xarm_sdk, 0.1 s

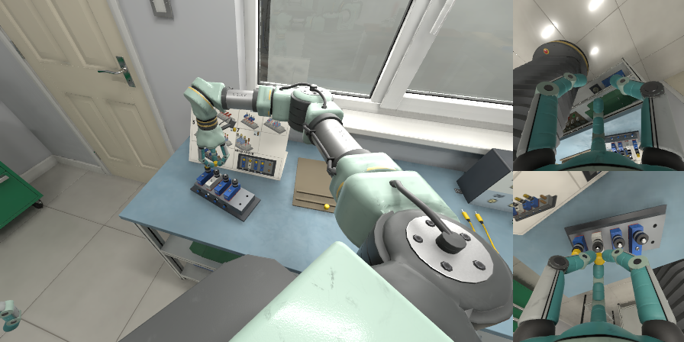R 582 -247 913, 0 0 -100, -92 39 0, 12, tips 0 -12 146, 13 7 146, -13 7 146. L 392 291 959, -1 0 -100, 86 51 0, 41, tips 0 28 146, 25 -14 147, -25 -15 147. Base. Head -38 46. Camera 91 -48 1394, 55 -43 -72, -61 -79 0
right.set_servo_cartesian([582.4, -247.0, 912.9, -179.8, 0.1, -113.0])
right.set_gripper_position(70)
right.move_thumb(0.0, -12.5, 145.8)
right.move_index(12.8, 7.4, 146.0)
right.move_middle(-12.5, 7.2, 146.3)
left.set_servo_cartesian([391.5, 291.3, 959.2, -179.9, -0.4, 120.7])
left.set_gripper_position(248)
left.move_thumb(0.0, 28.2, 146.3)
left.move_index(25.1, -14.0, 146.9)
left.move_middle(-25.2, -14.8, 147.0)
base.move(0.0, 0.0, 0.0)
head.move(-37.7, 45.7)

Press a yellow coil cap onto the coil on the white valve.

right.set_servo_cartesian([584.8, -244.9, 895.7, -179.9, 0.1, -113.6])
right.set_gripper_position(0)
right.move_thumb(0.0, -5.5, 142.9)
right.move_index(3.0, 1.9, 140.8)
right.move_middle(-2.7, 1.5, 141.2)
left.set_servo_cartesian([391.4, 290.7, 959.3, -179.9, -0.4, 120.7])
left.set_gripper_position(249)
left.move_thumb(0.0, 28.1, 146.3)
left.move_index(25.0, -13.9, 146.9)
left.move_middle(-25.7, -14.6, 146.8)
